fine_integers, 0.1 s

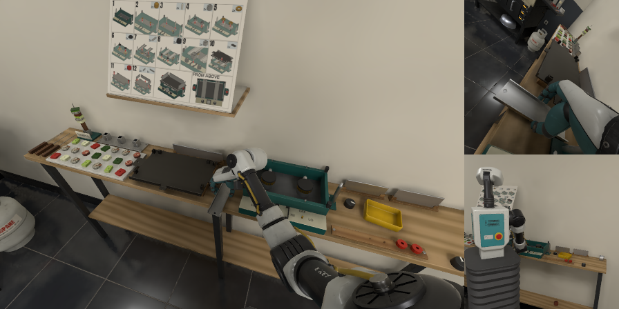R 546 -259 17, 0 0 -100, 73 68 0, 44, tips 15 16 125, 23 76 125, 6 76 125, -10 40 60, -21 40 55. Base. Head -28 40. Camera 73 -44 662, 67 -36 -65, -47 -88 1
54634,-25856,1673,12491,28813,1,4409,1459,1649,12457,2336,7563,12537,586,7553,12511,-975,4016,6037,-2083,3969,5451,0,0,0,-4882,6968

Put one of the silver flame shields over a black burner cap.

54633,-25907,2289,12498,28830,-14,2911,1760,4659,11654,2193,5972,12236,592,6166,12106,-982,4034,5827,-2091,3989,5387,9,-13,0,-4877,6965
